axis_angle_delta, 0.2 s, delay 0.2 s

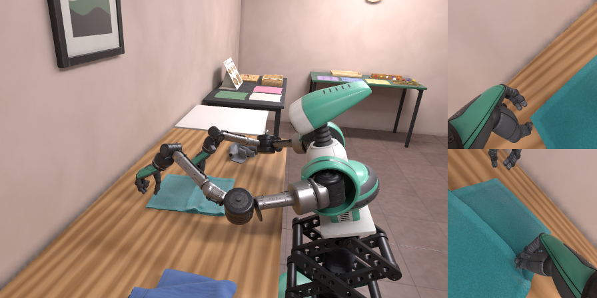R 604 -89 826, -20 -3 -98, 96 21 -21, 0, tips 15 45 125, 23 50 126, 7 50 125, -10 40 60, -21 40 54. L 748 150 874, 0 1 -100, -100 8 0, 32, tips 15 -23 124, 24 -71 126, 7 -70 125, -10 -40 66, -21 -39 60. Base. Camera 246 1204 1540, 18 -90 -39, -98 -21 3

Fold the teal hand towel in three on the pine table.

right position: 0.1 0.0 0.6; rotation: -0.37 0.93 0.00 3.3; thumb: 0.2 2.1 -0.8; index: -0.3 -1.0 -0.3; middle: -0.1 -0.8 -0.4; ring: 0.0 0.1 -0.3; little: 0.0 0.1 -0.3
left position: 0.0 0.0 0.0; gripper: 3.3; thumb: 0.0 0.0 0.0; index: 0.0 0.0 0.0; middle: 0.0 0.0 0.0; ring: 0.0 0.0 0.0; little: 0.1 0.0 0.0
base: 0.0 0.0 0.0
